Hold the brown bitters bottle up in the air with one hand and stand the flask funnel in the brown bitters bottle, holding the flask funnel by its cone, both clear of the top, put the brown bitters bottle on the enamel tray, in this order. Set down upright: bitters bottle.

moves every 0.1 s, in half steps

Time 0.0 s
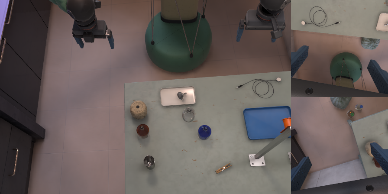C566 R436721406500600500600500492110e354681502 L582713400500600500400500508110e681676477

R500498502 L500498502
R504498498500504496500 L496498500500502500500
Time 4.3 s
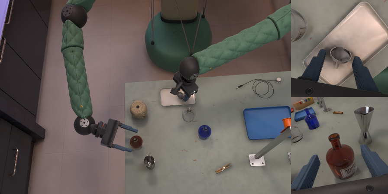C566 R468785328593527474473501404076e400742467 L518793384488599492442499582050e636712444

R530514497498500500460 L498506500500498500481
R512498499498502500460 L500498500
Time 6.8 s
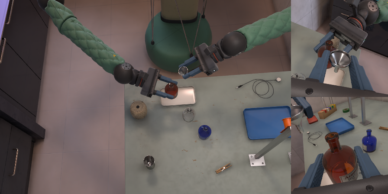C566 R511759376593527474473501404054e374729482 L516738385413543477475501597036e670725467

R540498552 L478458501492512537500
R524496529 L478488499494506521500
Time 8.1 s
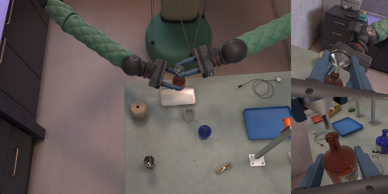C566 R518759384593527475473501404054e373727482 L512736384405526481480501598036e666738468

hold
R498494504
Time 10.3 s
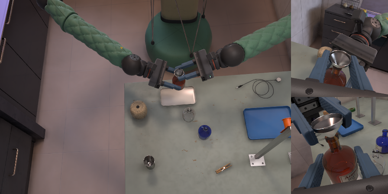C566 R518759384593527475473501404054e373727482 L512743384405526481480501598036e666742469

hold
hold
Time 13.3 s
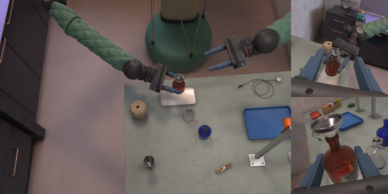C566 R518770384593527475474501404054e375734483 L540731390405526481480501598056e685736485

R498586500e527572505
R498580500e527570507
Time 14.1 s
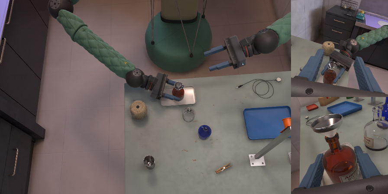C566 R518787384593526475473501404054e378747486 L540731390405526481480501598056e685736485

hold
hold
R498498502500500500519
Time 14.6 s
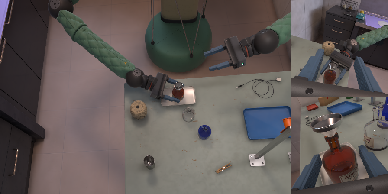C566 R518787384593527474473501404073e378747486 L540731390405526481480501598056e685736485

hold
R491494505
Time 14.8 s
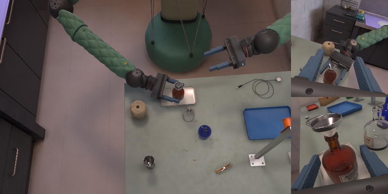C566 R518787384593526474473501404073e378747486 L540731390405526481480501598056e685736485

R475490509
R455482513 L496496504
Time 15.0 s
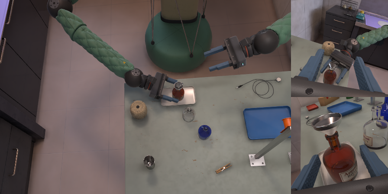C566 R516786384593527474473501404073e377747487 L540731390405526481480501598056e685736485

R440474519
R430462520
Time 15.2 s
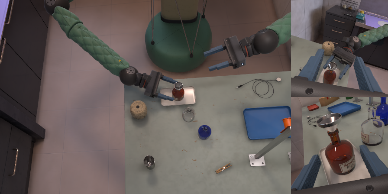C566 R509784386593527474473501404073e372746491 L540731390405526481480501598056e685736485

R422448521
R426440523
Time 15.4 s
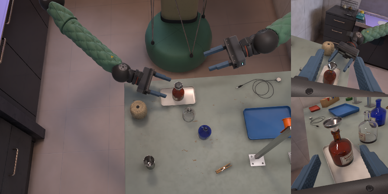C566 R501779388593526474473501404073e366742496 L540731391405526481480501598056e685736485

R434440522
R449450516e474472519
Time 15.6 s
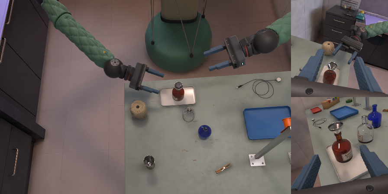C566 R494773390593527474473501404073e361739500 L540731391405526481480501598056e685736485

R471470507
R490486503
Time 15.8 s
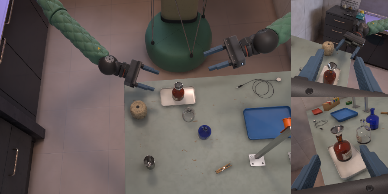C566 R490769391593526474473501404073e359735502 L540731391405526481480501598056e685736485

hold
hold
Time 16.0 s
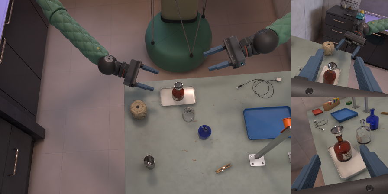C566 R490769391593526474473501404073e359735502 L540731390405526481480501598056e685736485

L500496502
R498496502
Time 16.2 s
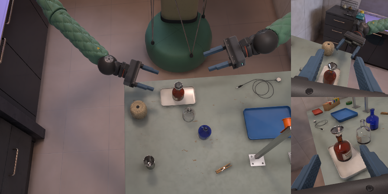C566 R490769391593526474473501404073e359735502 L540731390405526481480501598056e685736485

hold
hold
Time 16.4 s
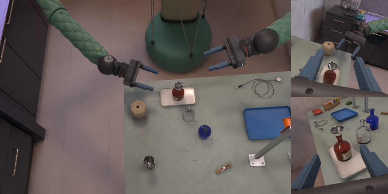C566 R490769391593526474473501404073e358735502 L540731390405526481480501598056e685736485

R500498502
hold
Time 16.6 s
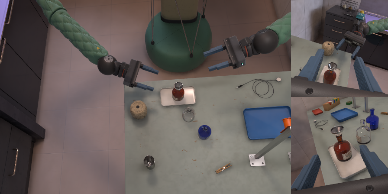C566 R490769391593526475473501404073e358735502 L540731390405526481480501598056e685736485

hold
hold
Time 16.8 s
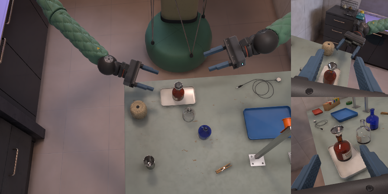C566 R490769391593526475473501404073e358735502 L540731390405526481480501598056e685736485

hold
hold
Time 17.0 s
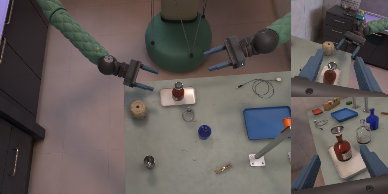C566 R490769391593526475473501404073e358735502 L540731390405526481480501598056e685736485

done
